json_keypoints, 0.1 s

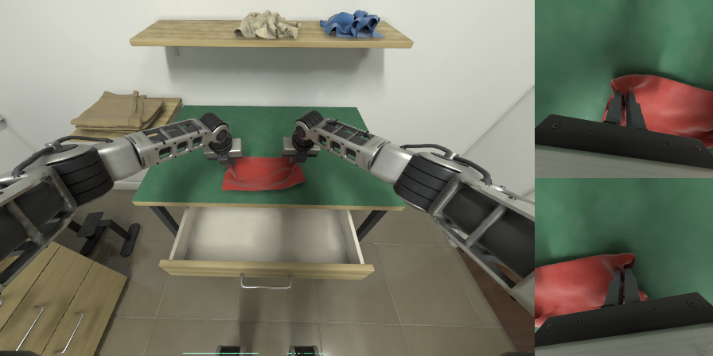R 620 -95 846, 32 7 -94, 4 -100 -6, 5. L 610 131 846, 33 -4 -94, 4 -100 6, 10. Base. Head 0 50. Camera 117 0 1349, 64 0 -77, 0 -100 0
{"right": {"points": [581.0, -103.5, 959.1, 619.5, -82.7, 846.7, 620.5, -107.7, 845.2]}, "left": {"points": [570.6, 135.8, 959.1, 610.9, 115.7, 846.8, 609.7, 145.7, 845.1]}, "base": [0.0, 0.0, 0.000], "head": [0.002, 0.872]}

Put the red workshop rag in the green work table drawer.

{"right": {"points": [574.6, -104.3, 991.6, 612.1, -83.6, 878.8, 613.0, -108.3, 877.3]}, "left": {"points": [565.9, 135.0, 990.0, 604.8, 117.0, 877.2, 604.0, 142.5, 875.8]}, "base": [0.1, 0.0, 0.000]}
